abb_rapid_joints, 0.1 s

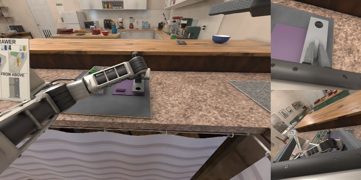R joints 79 35 -26 123 -110 71 50, 428 -59 383, 64 76 -12, 68 -64 -36, 110. L joints 74 22 -69 81 -152 79 63, 660 119 56, 76 12 -64, 15 -99 0, 11. Torso joints 368. Camera 126 19 345, 80 18 -57, 22 -98 0
T_ROB_R: MoveAbsJ [78.7,35.4,-26.2,122.6,-109.7,71.0,49.7], vmax, fine, tool0;
T_ROB_R: g_MoveTo 110.0;
T_ROB_L: MoveAbsJ [73.9,21.7,-68.8,81.4,-152.0,78.7,63.4], vmax, fine, tool0;
T_ROB_L: g_MoveTo 11.1;
Set_torso [367.8];

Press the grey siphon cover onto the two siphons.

T_ROB_L: MoveAbsJ [76.1,21.5,-67.7,81.5,-150.3,80.6,62.0], vmax, fine, tool0;
T_ROB_L: g_MoveTo 0.0;
